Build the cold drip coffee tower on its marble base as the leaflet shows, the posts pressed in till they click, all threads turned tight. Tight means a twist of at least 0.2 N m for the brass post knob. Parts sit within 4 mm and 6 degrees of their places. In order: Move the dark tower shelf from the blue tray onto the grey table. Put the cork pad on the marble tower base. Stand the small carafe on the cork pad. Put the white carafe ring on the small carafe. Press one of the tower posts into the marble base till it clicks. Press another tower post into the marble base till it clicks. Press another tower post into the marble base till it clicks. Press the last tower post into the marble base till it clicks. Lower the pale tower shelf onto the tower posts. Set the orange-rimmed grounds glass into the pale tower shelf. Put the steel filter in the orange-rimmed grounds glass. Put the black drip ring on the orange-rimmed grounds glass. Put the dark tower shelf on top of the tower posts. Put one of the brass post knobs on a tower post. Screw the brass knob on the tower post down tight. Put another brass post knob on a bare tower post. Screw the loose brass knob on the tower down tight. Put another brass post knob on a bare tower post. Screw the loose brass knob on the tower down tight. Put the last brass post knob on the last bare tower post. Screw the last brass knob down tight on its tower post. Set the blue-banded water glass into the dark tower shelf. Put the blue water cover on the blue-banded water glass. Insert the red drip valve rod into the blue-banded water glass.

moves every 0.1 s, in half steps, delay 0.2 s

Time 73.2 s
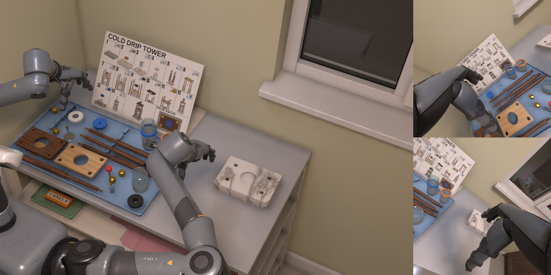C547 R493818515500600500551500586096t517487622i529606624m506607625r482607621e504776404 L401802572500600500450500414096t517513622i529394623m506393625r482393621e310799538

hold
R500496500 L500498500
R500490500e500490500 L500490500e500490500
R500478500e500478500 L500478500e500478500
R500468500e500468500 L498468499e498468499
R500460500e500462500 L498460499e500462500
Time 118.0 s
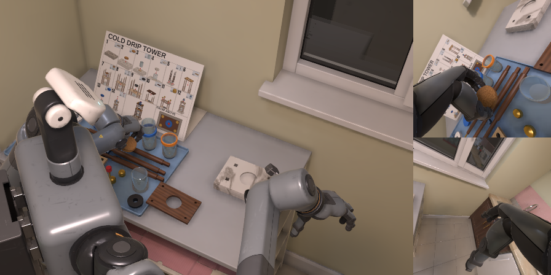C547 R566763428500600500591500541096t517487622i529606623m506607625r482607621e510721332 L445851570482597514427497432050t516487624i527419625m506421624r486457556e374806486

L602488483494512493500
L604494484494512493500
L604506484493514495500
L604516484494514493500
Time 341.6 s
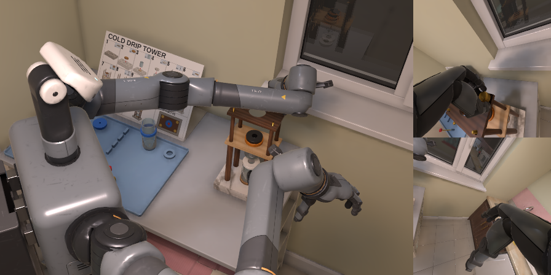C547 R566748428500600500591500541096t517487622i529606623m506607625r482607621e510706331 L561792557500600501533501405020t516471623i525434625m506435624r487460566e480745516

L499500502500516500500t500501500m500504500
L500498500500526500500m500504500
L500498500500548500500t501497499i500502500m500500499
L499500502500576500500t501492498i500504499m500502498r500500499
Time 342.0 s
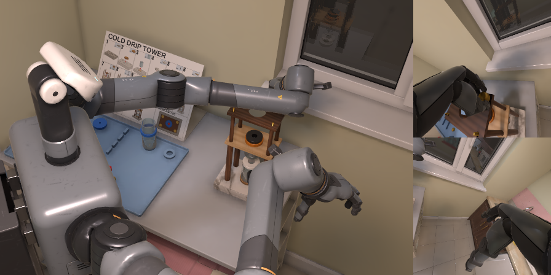C547 R566748428500600500591500541096t517487622i529606623m506607625r482607621e510706331 L561792557499600501521501402019t516472624i525434624m506438625r487460566e476747521

L497498501498594499500t501493499i500503500m500501499r500500497
L497498501498602499500i500503499m500503499
L500498500500602500500t500492498i500504499r500500497
L500498500500602500500t500491498i500505499m500504499r500500497
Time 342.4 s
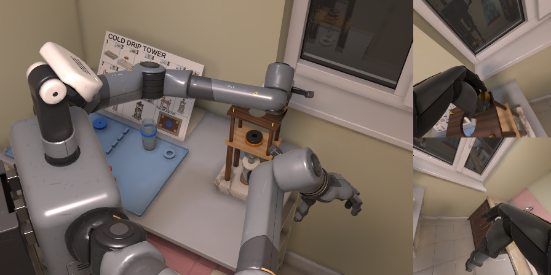C547 R566748428500600500591500541096t517487622i529606623m506607625r482607621e510706331 L561792557499600501448501414017t517470624i525435625m506437624r487460564e460752537

L500498500500602500500t500490497m500505498
L500498500498602499500t500490497i500506498r500500497
L500498500497602501500t500490497r500500497
L499498502499602502500
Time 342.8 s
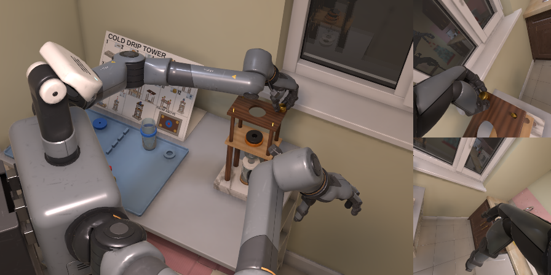C547 R566748428500600500591500541096t517487622i529606623m506607625r482607621e510706331 L561792557499600502403500474016t517469623i525435624m506437624r487460560e448750544

L501498503500602500500r500499498
L502498501498602499500
L503498499497598501500
L502496496497564501500r500499499
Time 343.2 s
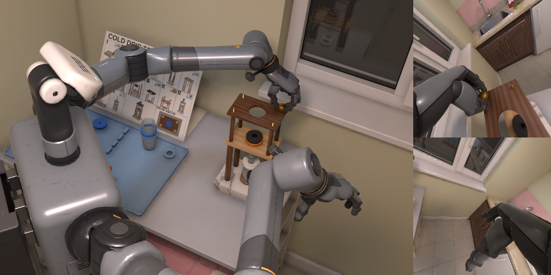C547 R566748428500600500591500541096t517487622i529606623m506607625r482607621e510706331 L561792558500600503408499540016t517469623i525435624m506437624r487459558e456745542

L502496496498524499500
hold
hold
L499496497497494503500t500491498i500504499m500503499r500499499
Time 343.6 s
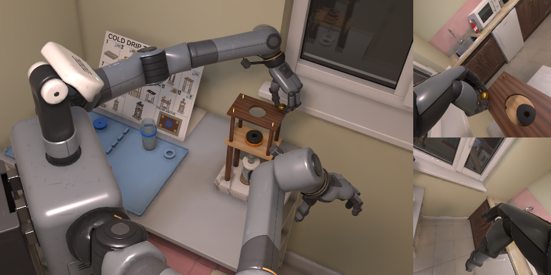C547 R566748428500600500591500541096t517487622i529606623m506607625r482607621e510706332 L561792558501600503423499564016t517470623i525436624m506438624r487458557e465741536

L499496497495484502500t500497500i500502500m500501500
L498496499497460501500t500501500i500499500m500500499r500501500
L498496499499438502500t501501500m500499500r500501501
L496498498500424500500t501501500i500498500m500498500
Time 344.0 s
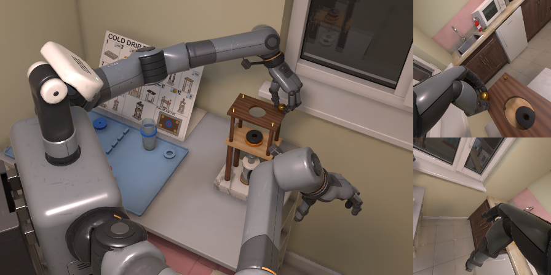C547 R566748428500600500591500541096t517487622i529606623m506607625r482607621e510706331 L561792558499600501415499552018t516471624i525436624m506437624r486457556e460743539

L496500498500416500500t501501500i500498500m500498500e444536520
L497502497500408500500t500502500i500498500m500498500
L501502498500404500500i500498499m500499499
L502502501501404498500
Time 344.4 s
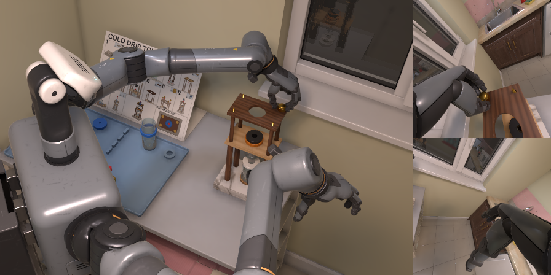C547 R566748428500600500591500541096t517487622i529606623m506607625r482607621e510706331 L561792557499600500401499484023t517473624i525432624m506433624r487458557e449749544

L500502500500402500500i500501500
L500500500502402501500m500499500r500500501
L503500499502402501500t500501500i500501501r500501505
L502502501501402503500m500499501
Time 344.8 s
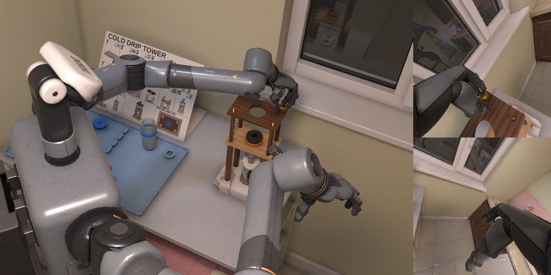C547 R566748428500600500591500541096t517487622i529606623m506607625r482607621e510706331 L561792557500600499437500422024t517474624i525433624m506433624r487458558e453754540

L501502498501402503500i500499500m500499501r500501505
L501502498501406503500i500499500r500501504
L501502498500412504500m500499500
L499504497500422504500r500500503e583448417
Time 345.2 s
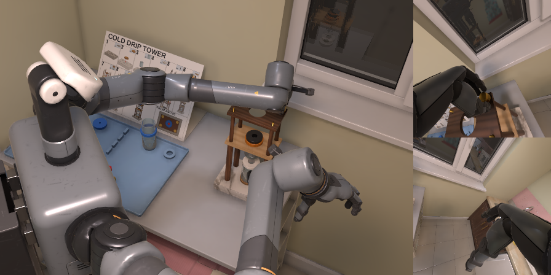C547 R566748428500600500591500541096t517487622i529606623m506607625r482607621e510706332 L562792557501600499495499400026t517475624i525432624m506432624r487460564e469753527

L497502497501448503500
hold
L496498500501496503500
hold
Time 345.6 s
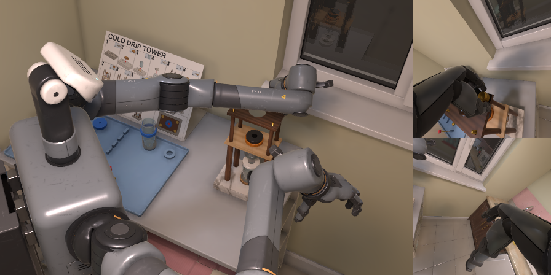C547 R566748428500600500591500541096t517487622i529606623m506607625r482607621e510706331 L562792557500600500534500406026t517475624i525432624m506431624r487460566e480746515

hold
Lt500498500i500501500m500501500
L501502498500502500500t500495500i500504500m500505500
L501504498501504498500t500495500
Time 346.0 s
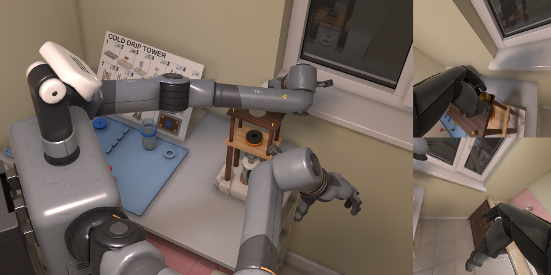C547 R566748428500600500591500541096t517487622i529606623m506607625r482607621e510706331 L561792557499600500534500406025t517474624i525432624m506432624r487460566e481745514

L497502501501506498500t500495500i500504500m500505500
L497500501500508500500t500496500i500499500m500505500
L499500502500518500500t500500499m500505500
L499500502500532500500t500498500i500502500m500501500
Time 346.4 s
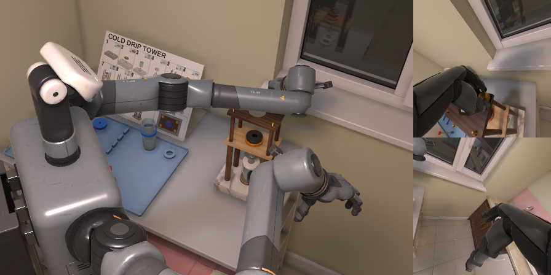C547 R566748428500600500591500541096t517487622i529606623m506607625r482607621e510706331 L561792557500600501530501405018t517471624i525434625m506437625r487460566e479747517

L497498501498558499500t501494498i500504499m500501498r500500499
L499498502498584499500t501490498i500506499m500502499r500500497
L499500502500598500500t501490497m500503498
L497498501500602500500t500490498m500504499r500500497
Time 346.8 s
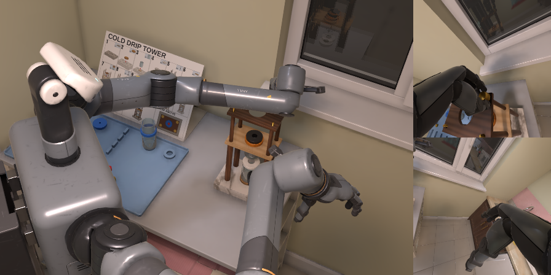C547 R566748428500600501591500541096t517487622i529606623m506607625r482607621e510706331 L561793557500600500488500401017t517470624i525435625m506437624r487460565e467753529

L497498501500602500500t500488497i500505499m500504498r500500497
L500498500498602499500i500506498m500505498
L500498500498600499500r500500497
L499498502498602499500r500500497
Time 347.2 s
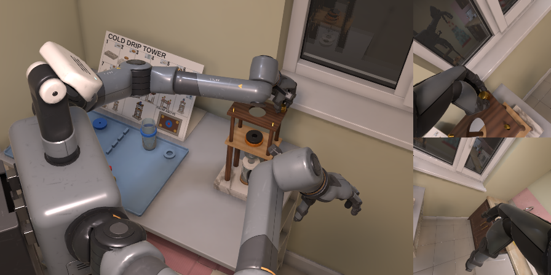C547 R566748428500600500591500541096t517487622i529606623m506607625r482607621e510706331 L561793557499600501422500437016t517469624i525435625m506438624r487460562e452754541

L499498502498604499500
L500498500498602499500r500499497
L502498501500602500500
L502498501498604499500
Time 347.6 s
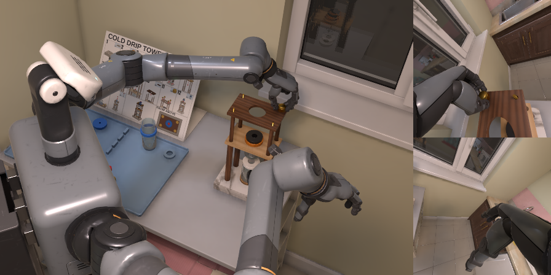C547 R566748428500600500591500541096t517487622i529606623m506607625r482607621e510706331 L561793558499600502402499518015t517468623i525434624m506437624r487459558e450749544

L501496498498590499500r500499499
L502496496498552499500
L500496496498516499500
hold
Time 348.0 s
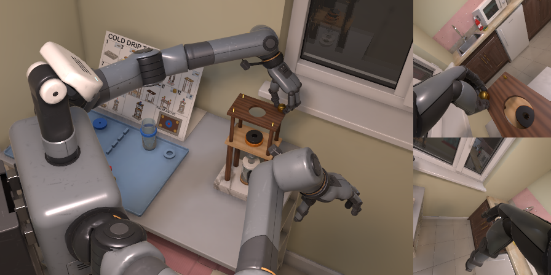C547 R566748428500600500591500541096t517487622i529606623m506607625r482607621e510706331 L561793558500600501423499564016t517469624i525435624m506438624r487458557e465742536

hold
hold
L502496496499494502500t501493498i500504499m500504499
L502496496499484502500t500498500i500501500m500501500
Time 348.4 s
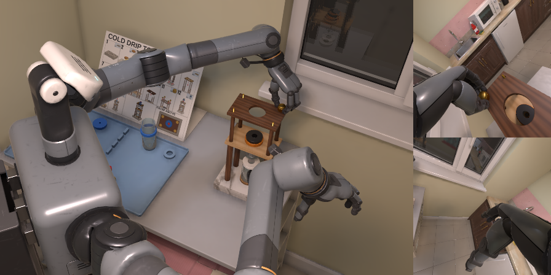C547 R566748428500600500591500541096t517487622i529606623m506607625r482607621e510706332 L561793558501600501423500564016t516469624i525435624m506438624r487458557e466742535

L498496499499458502500t500501500i500499500m500499500
L498496499500432500500i500498500m500498500
L496498498500418500500t501501500i500497500m500497500
L497500497500410500500t501501500i500497500m500497500
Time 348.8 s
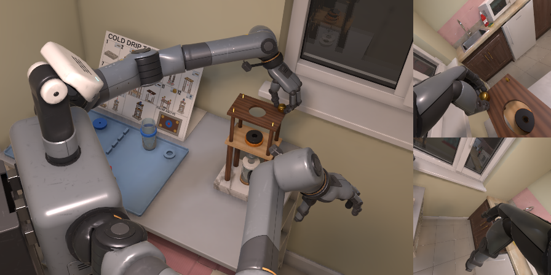C547 R566748428500600500591500541096t517487622i529606623m506607625r482607621e510706331 L561792558499600501405499532020t515471624i525433624m506436625r487458557e456746541

L499500497501406498500t501503500i500496500m500496500
L502500496501404498500i500498500
L503502497500404500500i500500499r500500501
L503502499500402500500t500502500i500502500r500501505
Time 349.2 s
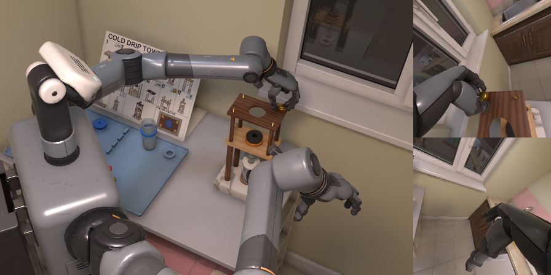C547 R566748428500600500591500541096t517487622i529606623m506607625r482607621e510706331 L561792557499600501404500471026t517473624i526430624m506432625r487458557e448751544

L502500501501402498500r500502506
L502500501502402501500r500502507
L500502500501402503500r500501505
L501500498501402503500r500500504
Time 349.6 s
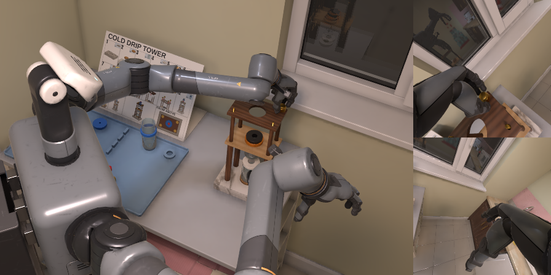C547 R566748428500600500591500541096t517487622i529606623m506607625r482607621e510706331 L561792557500600500448500415027t516475624i525432624m506431625r487460562e457754537

L501500498501408503500
L501502498501414503500e581460423
L499504497501424503500
L498498499501454503500e549458444
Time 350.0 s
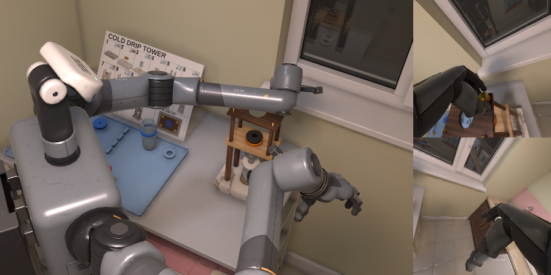C547 R566748428500600500591500541096t517487622i529606623m506607625r482607621e510706332 L562792557500600500514500401027t516475624i525432624m506431625r487460566e474750522

hold
L497498501500498500500
hold
L497500501t500496500i500502500m500503500
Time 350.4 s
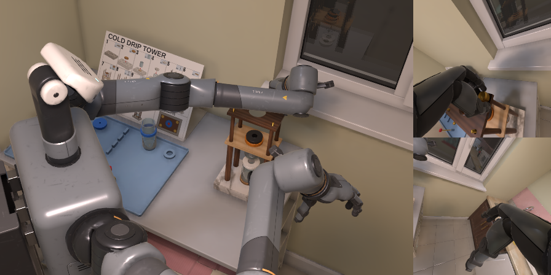C547 R566748428500600500591500541096t517487622i529606623m506607625r482607621e510706331 L562792557500600501534501406027t516475624i525432624m506431625r487460566e480745515

L497500501500502500500t500494500i500504500m500505500
L497502503500504500500t500494500i500504500m500505500
L497502501500506500500t500497500i500504500m500506500
L497500501500510500500t500500499i500499500m500506500
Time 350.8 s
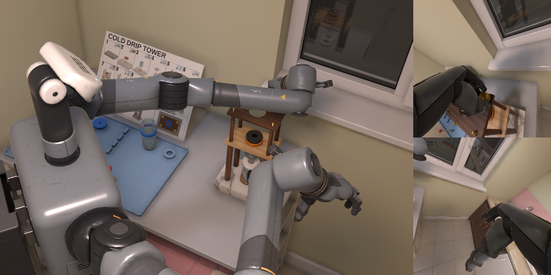C547 R566748428500600500591500541096t517487622i529606623m506607625r482607621e510706331 L561792557500600501533501405020t516471624i525434625m506435625r487460566e479746517

L497498501498522499500i500499500m500506500
L499500502498536499500t500497499i500501499m500501499
L499500502501562498500t501491498i500504499m500501498
L497498501501588498500r500500497
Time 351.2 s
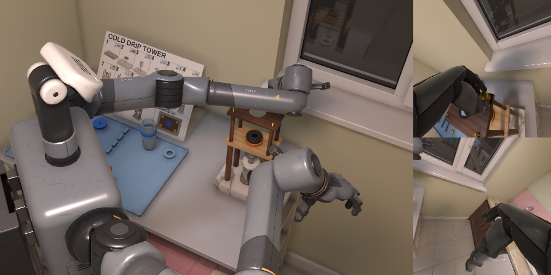C547 R566748428500600500591500541096t517487622i529606623m506607625r482607621e510706331 L561792557500600500516500401018t517472624i525434625m506440625r487460566e474749523

L497498501500598500500t501491498i500504499m500502499
L499498502500602500500t500490498i500505499m500504499r500500497
L499498502500602500500t500490498i499506499r500500497
L497498501500602500500t500489497i499507499m500505498r500500497
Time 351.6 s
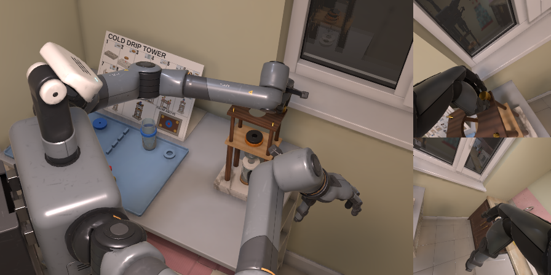C547 R566748428500600500591500541096t517487622i529606623m506607625r482607621e510706331 L561793557500600501448501414016t517470623i525434624m506439624r487460564e457753538

L497498501500602500500t500488497i499508498m500506498
L500498500498604499500r500500497
L499498502498602499500t500489497
L497498501500600500500m500506497r500499497
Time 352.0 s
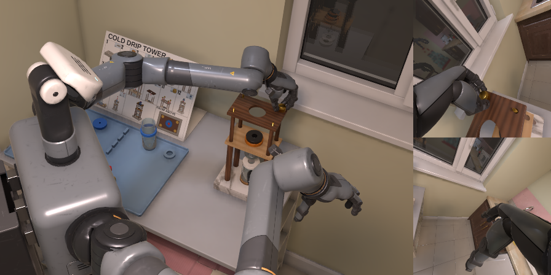C547 R566748428500600500591500541096t517487622i529606623m506607625r482607621e510706331 L561793558499600502401500484015t517469623i525434625m506439625r487460560e448750545

L499498502500602500500
L500498500500602500500
L499498497498584499500r500499499
L500498496498544499500
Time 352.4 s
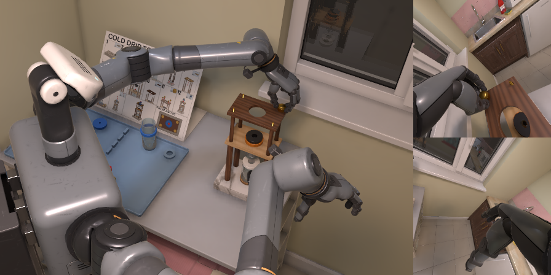C547 R566748428500600500591500541096t517487622i529606623m506607625r482607621e510706331 L561793558501600503417499555015t517468623i525434625m506439625r487459557e458745541

hold
hold
L496496498
L496496498499498502500t501494499i500504499m500503499
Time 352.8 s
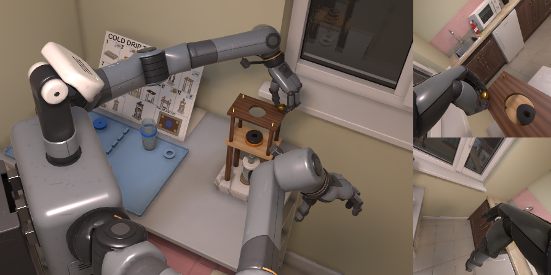C547 R566748428500600500591500541096t517487622i529606623m506607625r482607621e510706332 L561793558501600502423500564015t516469623i525435625m506439624r487458557e465741536

L497496497498492504500t500499500i500501500m500501500
L497496497498474504500t500501500i500499500m500499500
L496496498499448502500t501501500i500498500m500498500
L494496498500428500500t501502500i500497500
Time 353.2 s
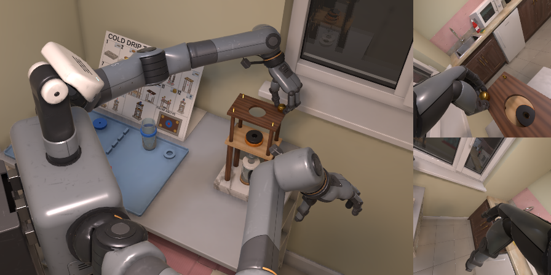C547 R566748428500600500591500541096t517487622i529606623m506607625r482607621e510706332 L561792558499600501415498553019t515471624i525434625m506438625r487458557e463742538

L494498498501416498500t501502500i500497500m500498500e433532533
L499500497501410498500t500504500i500496500m500498499e451538515
L501500498499404497500
L501500498501402498500i500499500m500500498
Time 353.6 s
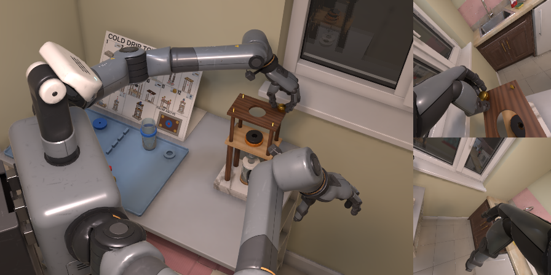C547 R566748428500600500591500541096t517487622i529606623m506607625r482607621e510706331 L560792557498600501400498493026t516474624i526430625m506433625r487458557e450749544

L501498498501402498500i500502500
L503500497501402498500m500498500r500501503
L503500497503402499500r500501505
L503500497503402499500t501500500r500502506
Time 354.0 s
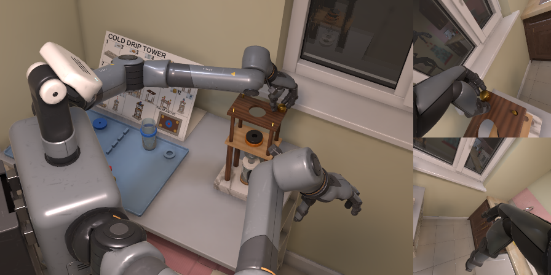C547 R566748428500600500591500541096t517487622i529606623m506607625r482607621e510706332 L560792557499600499430499428027t516475624i526431625m506432624r487459558e452754541

L503500497503402499500r500501505
L503498499502402501500r500500504
L503498499502406501500r500500503
L503500497502414501500e583452419
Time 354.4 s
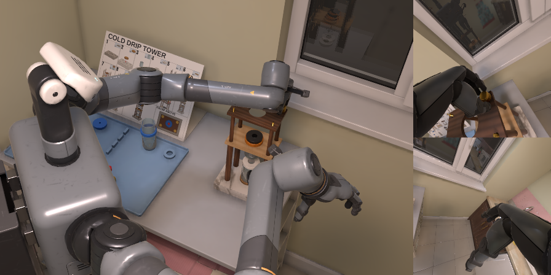C547 R566748428500600500591500541096t517487622i529606623m506607625r482607621e510706332 L561792557500600499495499400027t517475624i526431625m506432624r487460565e467754529

L502500496502434501500r500500502
L500496500503466499500r500500501e536466465
L498498499502490501500
hold
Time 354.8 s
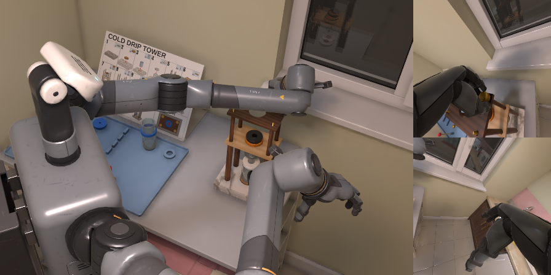C547 R566748428500600500591500541096t517487622i529606623m506607625r482607621e510706331 L561792557500600500534500406027t517475624i526431625m506432624r487460567e480746515

hold
L499502502t500494500i499505500m500504501
L499502502501502498500
L499502502501506498500i499506500m500505500
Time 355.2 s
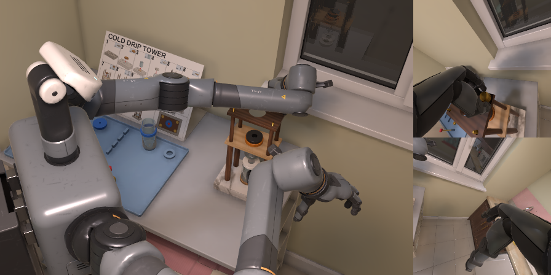C547 R566748428500600500591500541096t517487622i529606623m506607625r482607621e510706331 L561792557500600500534500406023t517473624i525433625m506433625r487460567e480745515

L499500502500508500500t500500499m500506500
L499500502500514500500i500501499m500506499
L499500502500524500500m500506499
L500500500500546500500t500499500m500506500
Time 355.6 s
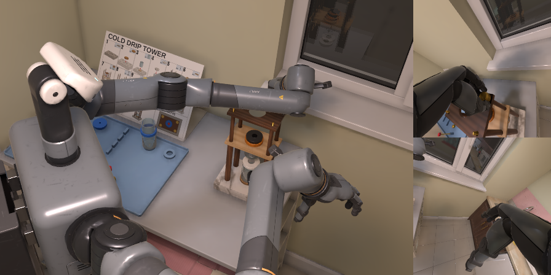C547 R566748428500600500591500541096t517487622i529606623m506607625r482607621e510706331 L561792557500600501527501404019t517473624i525436625m506439625r487460567e478747519

L500498500500574500500t500498500i500502500m500501500
L497498501498594499500t500493499i500504500m500501499r500500499
L497498501498602499500t501489498i500506499m500502498r500500497
L498498499500602500500t501488497i499507498m500504498
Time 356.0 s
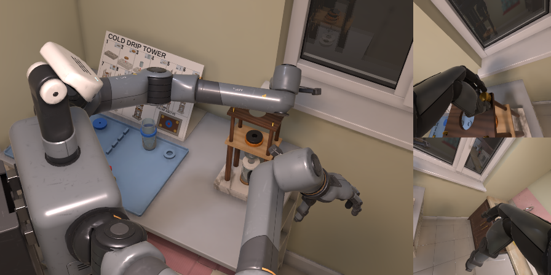C547 R566748428500600501591500541096t517487622i529606623m506607625r482607621e510706331 L561792558499600501477501403017t517473624i525436625m506441625r487460566e464753532

L501498498500602500500t501488497i499509498m500505498r500500497
L501498498498602499500r500500497
L499498497498602499500i499510497r500500497
L499498497498602499500r500500497
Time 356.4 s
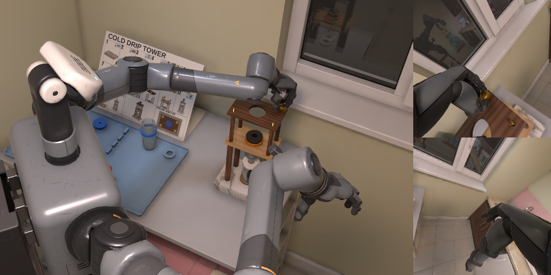C547 R566748428500600500591500541096t517487622i529606623m506607625r482607621e510706331 L561793558499600502415500447014t517470623i525435625m506443624r487460563e450753543

L499498497497602501500
L499498497499602502500r500499497
L499498497500602500500
L499498497497600501500
